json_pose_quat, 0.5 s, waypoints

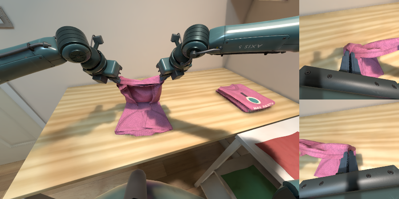R 533 -107 985, 60 21 -77, 33 -94 0, 3. L 530 93 983, 59 -24 -77, -36 -93 1, 4. Base. Camera 115 -8 1204, 78 -7 -63, -9 -100 0
{"right": {"position": [0.533, -0.107, 0.985], "rotation": [0.058, -0.928, -0.159, -0.333], "gripper": 0.003}, "left": {"position": [0.530, 0.093, 0.983], "rotation": [0.068, 0.925, -0.170, 0.333], "gripper": 0.004}, "base": [0.000, 0.000, 0.000]}

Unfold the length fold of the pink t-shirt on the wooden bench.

{"right": {"position": [0.542, -0.109, 0.998], "rotation": [0.055, -0.927, -0.155, -0.337], "gripper": 0.006}, "left": {"position": [0.539, 0.094, 0.997], "rotation": [0.067, 0.925, -0.169, 0.333], "gripper": 0.006}}
